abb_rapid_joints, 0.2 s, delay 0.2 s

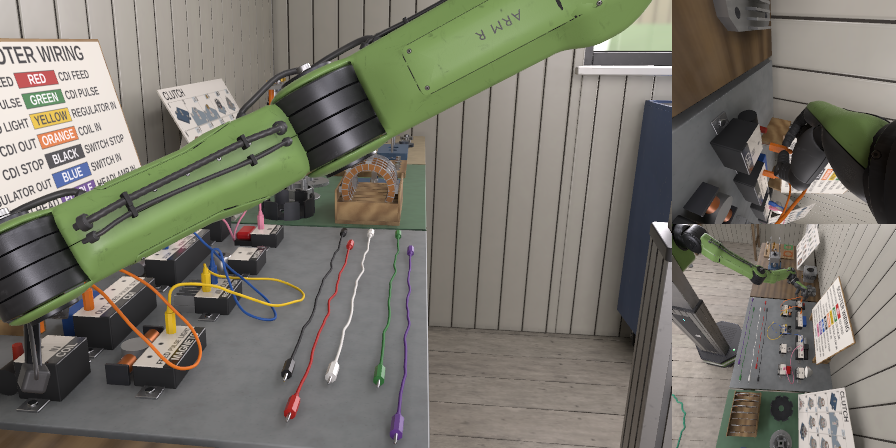R joints 0 61 53 -88 37, 170 -769 84, -85 -15 -51, 17 -98 1, 1, tips 18 34 106, 18 56 108, 6 45 63, -10 43 56. Torso joints 728. Base. Camera 668 -286 358, -92 -28 -28, -29 96 0
MoveAbsJ [0.4,61.1,53.0,-88.1,37.1], vmax, fine, tool0;
g_MoveTo 1.1;
Set_thumb [17.7,34.4,106.1];
Set_index [18.5,56.3,108.3];
Set_middle [6.2,44.7,62.6];
Set_ring [-10.1,43.2,55.6];
Set_torso [727.9];
Set_base [0.0,0.0,0.0];

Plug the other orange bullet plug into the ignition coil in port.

MoveAbsJ [1.0,60.8,52.4,-88.0,37.3], vmax, fine, tool0;
g_MoveTo 0.0;
Set_thumb [18.1,39.1,104.1];
Set_index [19.2,51.5,105.7];
Set_middle [6.2,44.7,63.6];
Set_ring [-10.1,43.2,56.6];
